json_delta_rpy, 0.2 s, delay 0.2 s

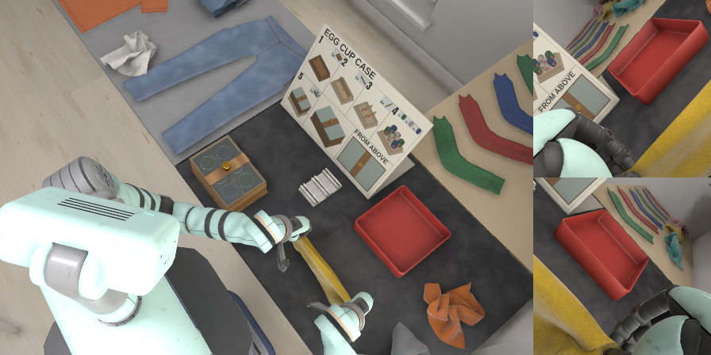R 397 -190 120, 0 0 -100, 100 3 0, 0, tips 14 38 102, 18 49 104, 4 48 104. L 391 30 121, 0 0 -100, -100 -3 0, 0, tips 14 -37 102, 17 -48 104, 4 -48 104. Base. Camera 122 -228 1228, 24 36 -90, 82 -57 0

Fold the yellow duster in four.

{"right": {"position": {"x": 24.2, "y": 1.3, "z": 7.1}}, "left": {"position": {"x": 23.9, "y": 1.1, "z": 7.5}, "rotation": {"roll": 0.1, "pitch": 0.1, "yaw": 0.0}}}
